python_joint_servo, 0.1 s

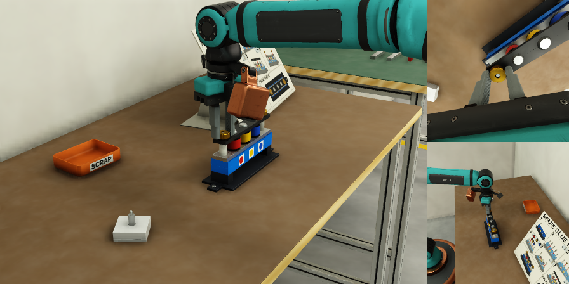R joints 23 -7 104 0 82 -167, 545 -206 123, 0 0 -100, -59 -81 0, 27. Camera 205 878 573, 29 -87 -39, -95 -31 -1
arm.servo_j([0.401, -0.119, 1.823, -0.003, 1.434, -2.907])
arm.gripper.move(0.027)

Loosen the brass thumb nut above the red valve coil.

arm.servo_j([0.403, -0.119, 1.823, -0.003, 1.435, -2.909])
arm.gripper.move(0.042)
